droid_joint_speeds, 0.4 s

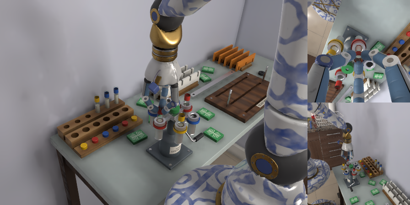R joints 2 2 -5 129 0 49 -6, 375 -42 215, 0 -1 -100, 100 -1 0, 12, tips 0 -14 146, 12 7 146, -13 7 146. Torso joints 534. Base. Camera -12 408 653, 55 -60 -58, -71 -70 5

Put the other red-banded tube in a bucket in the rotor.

[0.00, 0.04, 0.00, 0.03, 0.00, -0.08, 0.00, 1.00, 0.000, 0.001, -0.002, 0.000, -0.003, -0.001, 0.001, -0.002, -0.001, 0.000, 0.000, 0.000, 0.000]
